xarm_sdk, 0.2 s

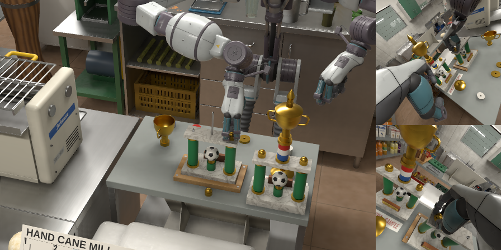R 715 -12 195, 1 -1 -100, 100 0 1, 13, tips 15 41 152, 35 71 153, 7 79 155. L 578 272 284, -1 0 -100, -86 51 1, 29, tips 24 -24 133, 24 -92 135, 9 -54 93. Base. Camera 2157 236 1273, -78 -22 -58, -27 96 0
right.set_servo_cartesian([715.0, -12.2, 194.9, 179.6, 0.4, 90.2])
right.set_gripper_position(96)
right.move_thumb(14.7, 41.4, 152.0)
right.move_index(35.4, 71.1, 152.5)
right.move_middle(6.6, 79.5, 155.3)
left.set_servo_cartesian([578.2, 271.6, 283.9, 179.6, 0.0, -120.6])
left.set_gripper_position(209)
left.move_thumb(24.3, -23.7, 133.4)
left.move_index(24.4, -92.4, 134.9)
left.move_middle(8.5, -54.5, 92.6)
base.move(0.0, 0.0, 0.0)

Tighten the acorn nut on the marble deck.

right.set_servo_cartesian([715.1, -14.8, 195.5, 179.8, 0.6, 89.9])
right.set_gripper_position(97)
right.move_thumb(15.8, 41.5, 151.4)
right.move_index(35.2, 71.6, 152.7)
right.move_middle(5.7, 80.2, 155.3)
left.set_servo_cartesian([578.3, 270.8, 284.0, 179.6, 0.0, -120.6])
left.set_gripper_position(213)
left.move_thumb(24.3, -23.0, 133.9)
left.move_index(24.3, -92.5, 134.9)
left.move_middle(8.6, -54.7, 92.2)
base.move(0.0, -0.1, 0.0)
